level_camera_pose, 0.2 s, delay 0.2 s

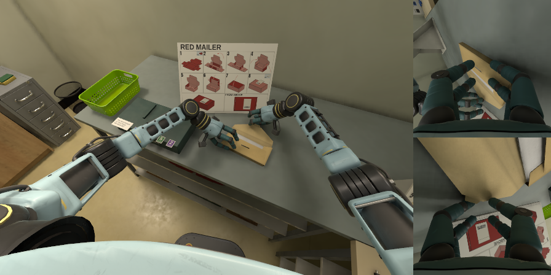R 214 565 501, -44 81 39, -90 -37 -25, 22, tips 18 -19 131, 19 18 130, -19 19 130, -19 -18 130. L 99 557 369, 76 61 -24, -52 78 34, 25, tips 19 21 131, 19 -20 131, -19 -20 131, -19 19 131. Base. Head 10 54. Camera 1395, 0 81 58, 100 0 0
R554641375456581539410463475022t500500500i500500500m500500500r500500500 L525639342576561476448578534025t500500500i500500500m500500500r500500500 B500500500 E500500

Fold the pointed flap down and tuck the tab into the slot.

R552642374474585545405487471024t500499500i500502500m500501500r500499500 L525640342576561476448578534025t500501500r500516503
